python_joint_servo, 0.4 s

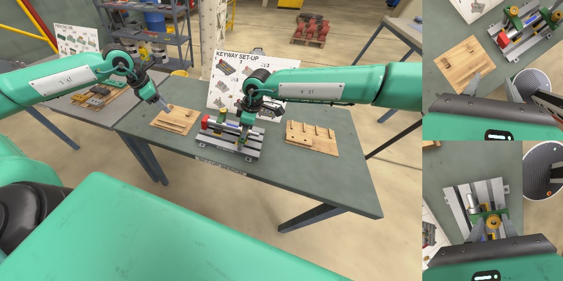R joints 105 9 -110 92 -75 73 167, 556 48 117, 0 0 -100, -100 -1 0, 42. L joints 103 83 -97 121 -82 70 -8, 509 375 191, 30 -30 -90, -71 -71 0, 55. Torso joints 636. Base. Camera 127 30 561, 59 23 -78, 36 -93 0
right.servo_j([1.833, 0.165, -1.917, 1.603, -1.313, 1.266, 2.920])
right.gripper.move(0.042)
left.servo_j([1.804, 1.448, -1.689, 2.104, -1.438, 1.214, -0.134])
left.gripper.move(0.055)
torso.move(0.636)
base.move(0.000, 0.000, 0.000)

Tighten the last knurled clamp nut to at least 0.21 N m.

right.servo_j([1.804, 0.175, -1.881, 1.608, -1.353, 1.299, 2.332])
left.servo_j([1.802, 1.448, -1.690, 2.105, -1.439, 1.213, -0.133])
torso.move(0.637)
